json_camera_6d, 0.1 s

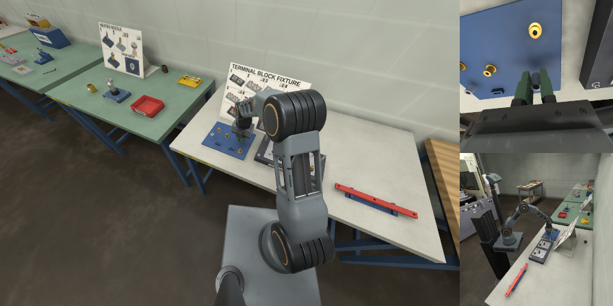R 61 -75 789, 0 55 83, 90 36 -24, 16. Base. Camera 671, 0 -56 -83
{"arm": {"position": [0.061, -0.075, 0.789], "rotation": [0.432, -0.751, 0.500, 0.902, 0.360, -0.238], "gripper": 0.016}, "base": [0.000, 0.000, 0.000]}

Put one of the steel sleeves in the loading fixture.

{"arm": {"position": [0.083, -0.088, 0.745], "rotation": [0.432, -0.750, 0.501, 0.902, 0.360, -0.239], "gripper": 0.000}, "base": [0.000, 0.000, 0.000]}
